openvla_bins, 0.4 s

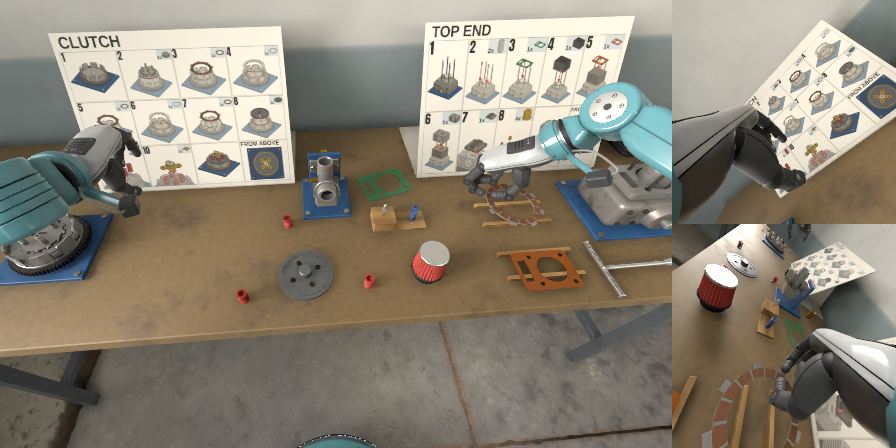R 289 -53 605, 1 61 79, -93 -28 23, 3, tips 18 33 107, 19 58 108, 7 44 65. L -337 -89 523, -8 19 98, 12 98 -18, 33, tips 15 -14 125, 15 -81 126, 6 -43 74. Base. Camera 1301, 0 -61 -79

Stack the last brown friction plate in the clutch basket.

110 126 104 125 164 171 0 128 128 128 128 128 128 128 128 129 128 128 128 128 128 128 74 128 124 128 128 133 128 128 128 128 128 128 128
